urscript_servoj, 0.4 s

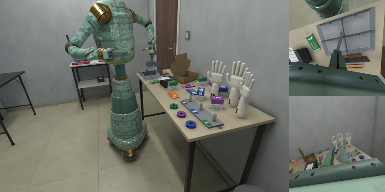R joints -46 18 44 123 142 -49 104, 286 -416 377, 94 33 1, 33 -94 1, 20. L joints 53 74 -104 126 64 -55 88, 230 283 155, 3 -20 -98, -14 97 -20, 2. Torso joints 521. Base. Camera 718 -1253 525, -33 84 -43, 94 34 -5
servoj([-0.7961, 0.3096, 0.7610, 2.1491, 2.4828, -0.8497, 1.8210]) # right
rq_move(210) # right
servoj([0.9184, 1.2899, -1.8191, 2.2073, 1.1169, -0.9670, 1.5342]) # left
rq_move(250) # left
set_torso([0.521])
set_base([0.000, 0.000, 0.0000])

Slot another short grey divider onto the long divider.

servoj([-0.7957, 0.3101, 0.7603, 2.1490, 2.4819, -0.8488, 1.8211]) # right
servoj([0.6498, 1.1781, -1.7427, 2.2261, 0.6403, -0.9501, 2.3000]) # left
rq_move(255) # left
set_base([0.000, 0.000, -0.0002])
